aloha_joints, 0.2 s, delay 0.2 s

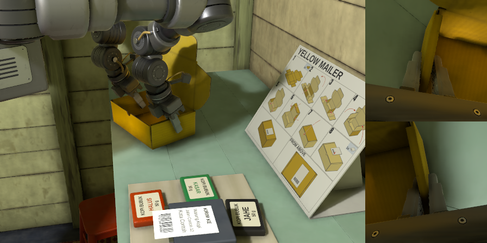R joints 86 8 -120 103 -63 -33 6, 509 -85 45, 39 -1 -92, -2 -100 0, 9. L joints 85 18 -122 107 -55 -44 -6, 530 141 40, 50 -2 -86, -2 -100 1, 15. Torso joints 759. Base. Camera -114 -911 571, 55 71 -44, 78 -62 -1
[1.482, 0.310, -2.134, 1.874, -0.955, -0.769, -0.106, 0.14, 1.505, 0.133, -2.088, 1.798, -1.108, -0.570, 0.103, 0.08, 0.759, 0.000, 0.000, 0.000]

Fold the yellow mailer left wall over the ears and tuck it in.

[1.445, 0.303, -2.147, 1.810, -0.912, -0.771, -0.165, 0.07, 1.500, 0.136, -2.092, 1.793, -1.096, -0.573, 0.083, 0.00, 0.757, 0.000, 0.000, 0.000]
